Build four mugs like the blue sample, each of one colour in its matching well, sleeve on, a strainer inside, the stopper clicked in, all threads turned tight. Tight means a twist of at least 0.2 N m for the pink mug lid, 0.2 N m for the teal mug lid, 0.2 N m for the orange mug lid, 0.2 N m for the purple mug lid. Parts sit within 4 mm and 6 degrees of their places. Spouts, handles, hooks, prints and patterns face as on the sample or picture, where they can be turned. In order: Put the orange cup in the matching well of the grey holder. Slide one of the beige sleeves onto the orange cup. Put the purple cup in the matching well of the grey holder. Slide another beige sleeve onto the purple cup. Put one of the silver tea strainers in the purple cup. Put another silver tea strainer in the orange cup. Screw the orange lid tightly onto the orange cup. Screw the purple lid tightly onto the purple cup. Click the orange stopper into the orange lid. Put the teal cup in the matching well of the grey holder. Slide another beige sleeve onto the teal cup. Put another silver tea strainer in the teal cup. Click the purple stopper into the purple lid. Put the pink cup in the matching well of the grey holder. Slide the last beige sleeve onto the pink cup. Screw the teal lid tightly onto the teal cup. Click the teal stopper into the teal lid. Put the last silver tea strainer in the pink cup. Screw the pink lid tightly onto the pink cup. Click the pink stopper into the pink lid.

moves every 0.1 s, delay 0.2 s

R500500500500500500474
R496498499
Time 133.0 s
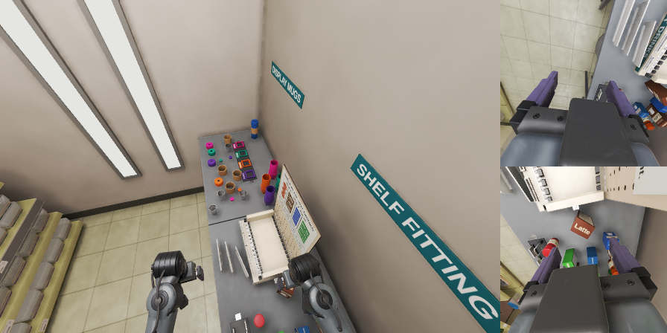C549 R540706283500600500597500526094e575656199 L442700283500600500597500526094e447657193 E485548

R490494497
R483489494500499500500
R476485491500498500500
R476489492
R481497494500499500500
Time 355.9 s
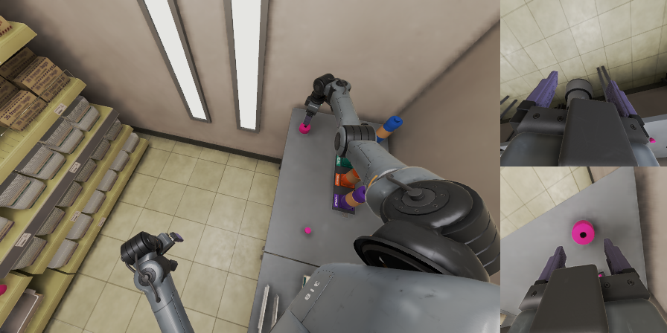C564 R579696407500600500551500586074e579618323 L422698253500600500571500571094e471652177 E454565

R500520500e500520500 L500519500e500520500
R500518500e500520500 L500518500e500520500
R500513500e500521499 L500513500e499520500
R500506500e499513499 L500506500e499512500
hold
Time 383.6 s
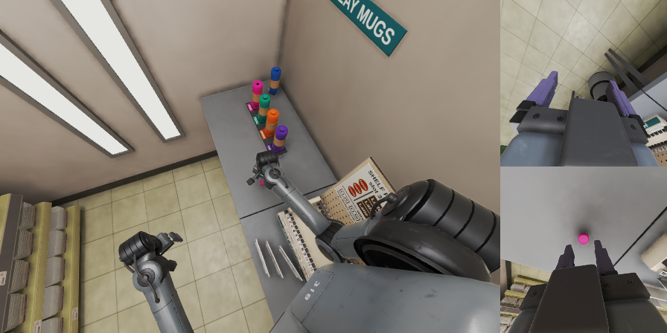C565 R514717330500600500584500446040e565653256 L421695252500600500569500572094e471652177 E454565

R499506500500495500500
hold
hold
hold
hold
R501506500
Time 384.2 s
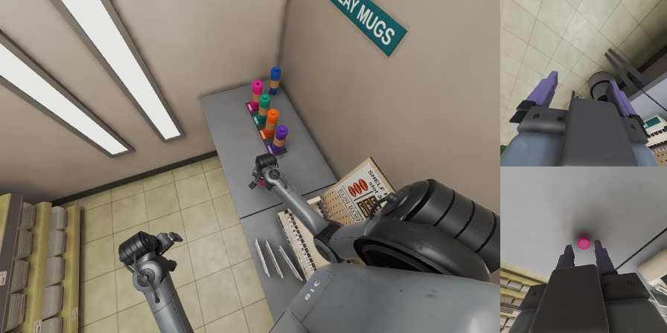C565 R514721330500600500590500457040e563653256 L421695252500600500569500572094e471652177 E454565

R501511500
R500512500
R500511500
R500507500
hold
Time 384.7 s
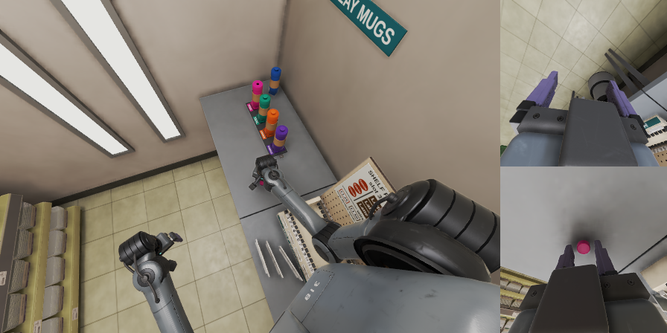C565 R514726330500600500590500456040e562653256 L421695252500600500569500572094e471652177 E454565

hold
R500500500500500500481
hold
hold
hold
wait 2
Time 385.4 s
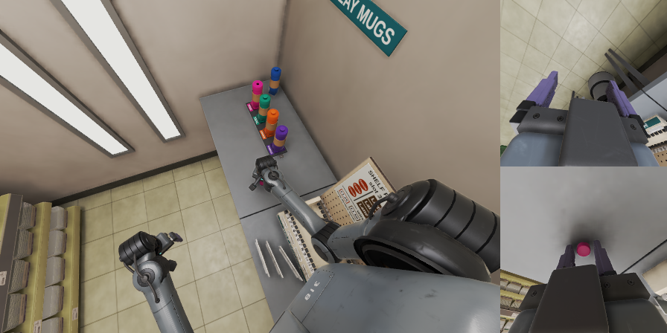C565 R514727330500600500590500456031e561653256 L421695252500600500569500572094e471652177 E454565

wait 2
R500492502500497500490
R499484507500494500490
R498477518500491499490
R496472528500487500500
R494470537500485500500
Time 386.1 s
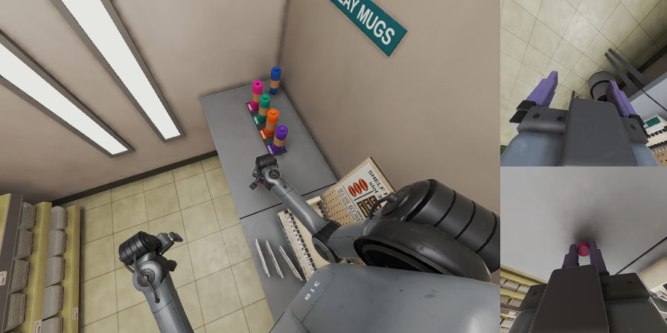C565 R514723332500600500592500460024e562653257 L421695252500600500569500572094e471652177 E454565

R494472541500485500500
R494472543500485500500
R494472543500485500500
R494472543500484500500
R494472543500484500500
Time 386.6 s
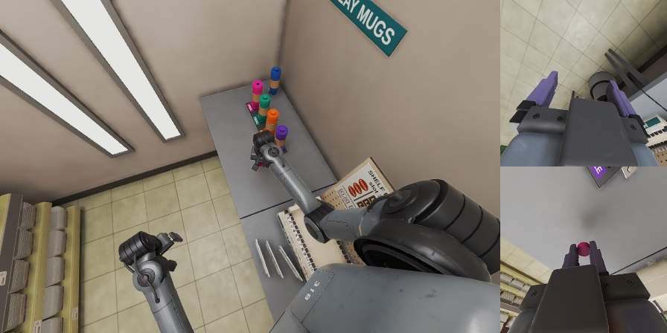C565 R511708351500600500599500487024e556651272 L421695252500600500569500572094e471652177 E454565

R493472543500485500500
R494472543500485500500
R494471543501485500500
R494472543501484500500
R494472543500484500500
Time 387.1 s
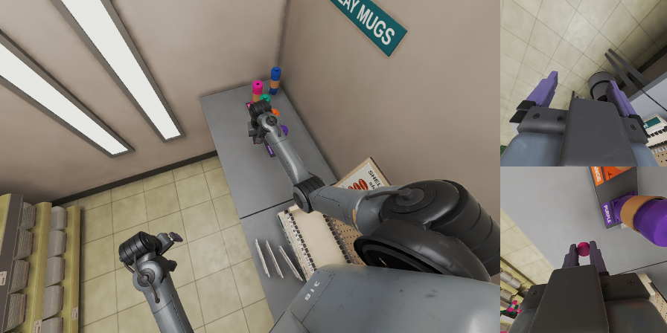C565 R508693375500600499599500517024e547643294 L421695252500600500569500572094e471652177 E454565

R494472543500485500500
R494475540500486500500
R495480535500487500500
R496489526500488501500
R498498516501491501500
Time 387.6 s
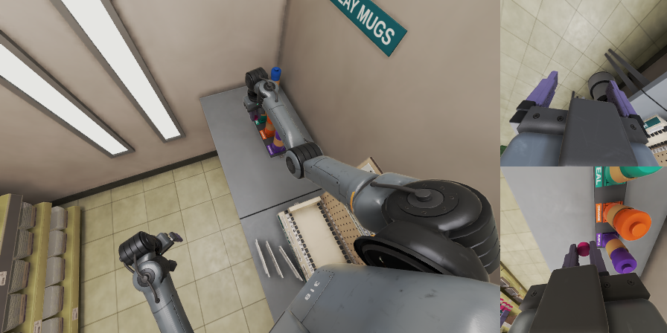C565 R504678398501600499590500544024e540625316 L421695252500600500569500572094e471652177 E454565

R499502507501495500500
hold
hold
hold
B501499500
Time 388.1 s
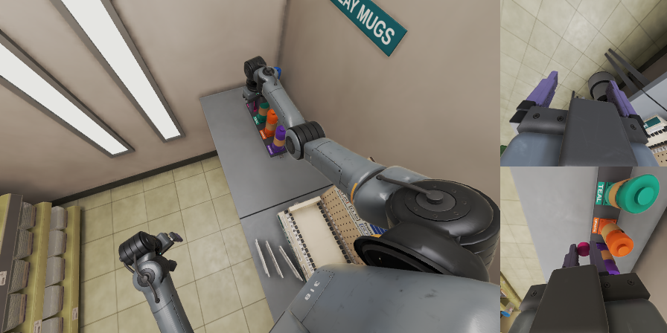C565 R503675407500600500582500557024e539615324 L421695252500600500569500572094e471652177 E454565

B505494500
B512485500
B520474500
B527464500
B533458500
B536454500
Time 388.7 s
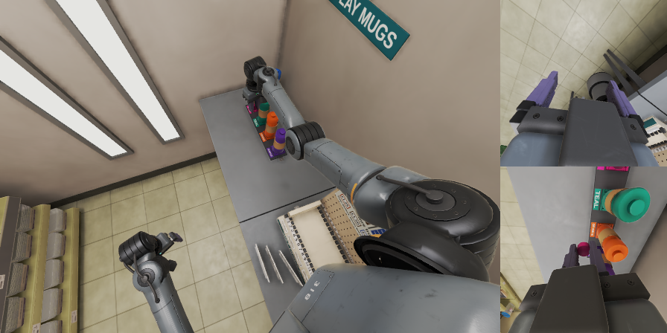C565 R505675409500600500584500555024e539616326 L420695255500600500571500571094e469652180 E454565

B537452500
B536454500
B533458500
B528464500
B521473500
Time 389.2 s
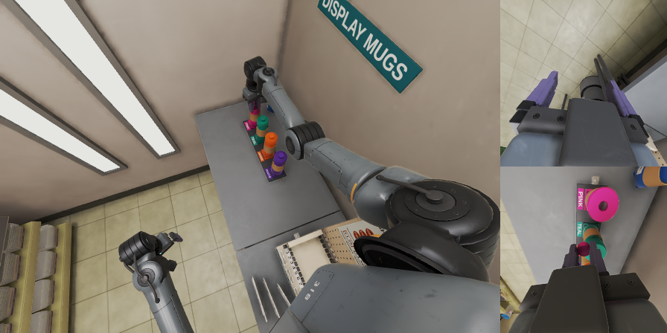C565 R508675410500600500583500556024e544616327 L426696255500600500569500572094e476652180 E454565

B513483500
B505493500
hold
hold
R500507499 B501499500
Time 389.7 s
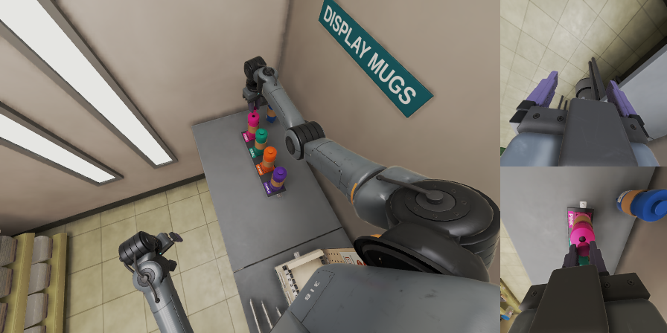C565 R507674407500600500584500555024e541614323 L422694254500600500571500571094e471651178 E454565

R499512500
R500515500
R500516498
R500513498
R499509500
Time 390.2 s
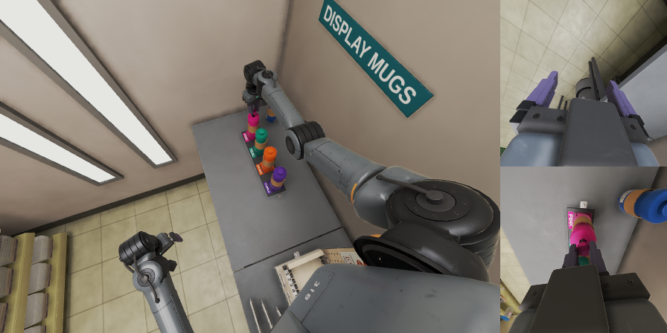C565 R507678406500600500584500555024e541614323 L422694253500600500571500571094e471651178 E454565

R499507501
R500507500
R500507500
R500510499
R501513498499500500500
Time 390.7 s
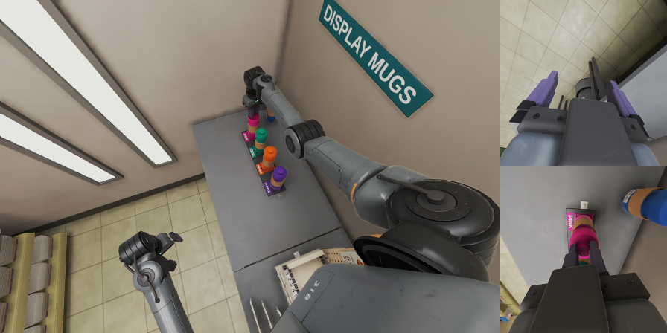C565 R507683406500600500584500555024e541613324 L422694253500600500571500571094e471651178 E454565

R501515496
hold
hold
R502510493
R502505493
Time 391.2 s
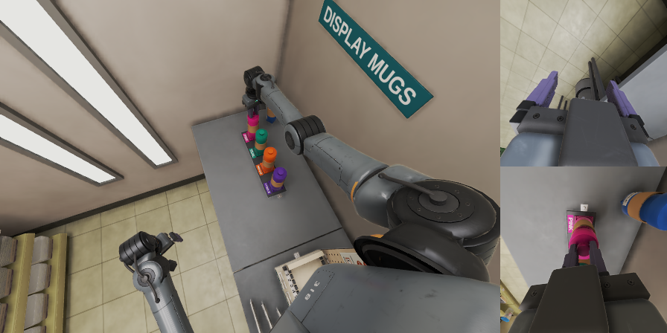C565 R506684407499600500584500555024e540611325 L422694254500600500571500571094e471651177 E454565

R502501494
R501497496
hold
hold
hold
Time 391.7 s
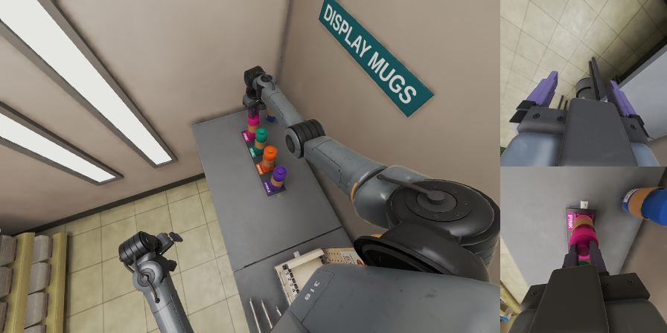C565 R507683406500600500584500555024e541613324 L422694253500600500571500571094e471651178 E454565

hold
hold
R500500500500500500517
hold
hold
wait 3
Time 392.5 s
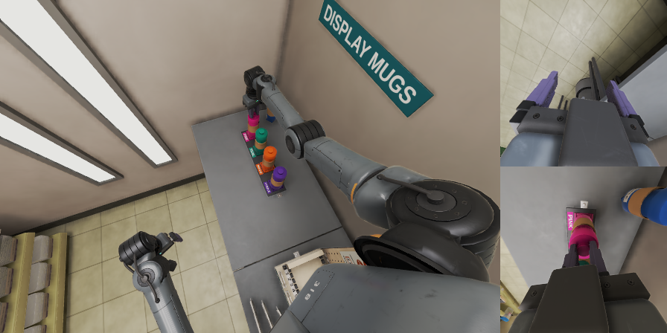C565 R507683406500600500584500555025e541614324 L422694253500600500571500571094e471651178 E454565

R500500500
R500497500
R500494500
R500494500
R500494500
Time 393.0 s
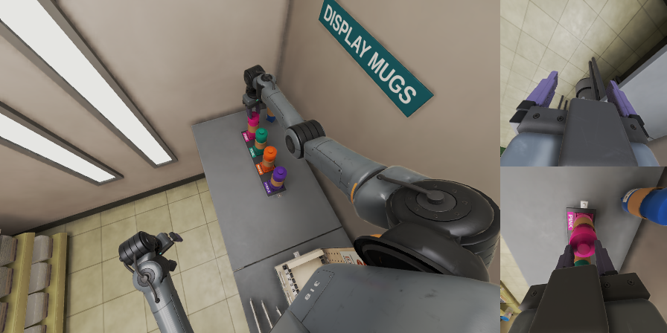C565 R507682406500600500584500555041e541613324 L422694253500600500571500571094e471651178 E454565

hold
hold
hold
R500500500500500500460
hold
hold
